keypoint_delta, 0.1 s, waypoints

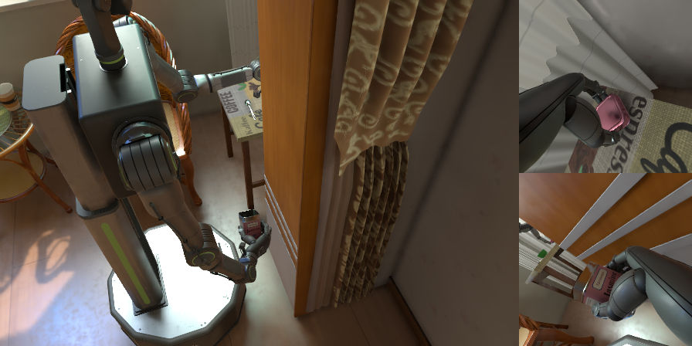R -92 1488 977, -39 24 89, 92 14 36, 67, tips 18 13 148, 25 98 149, 5 98 149, -15 98 145, -32 97 130. L 76 1311 1492, 8 97 23, -96 1 29, 75, tips 18 -11 148, 28 -104 149, 8 -104 149, -12 -51 67, -26 -50 60. Camera 1950, -3 76 65, 100 4 0

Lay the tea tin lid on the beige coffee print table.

R501501500512499506486496496t500544489i499475496m500486497r500495500l500498501 L500520499514500498486500505t503456490i498523498m499523496r500500500l500500500
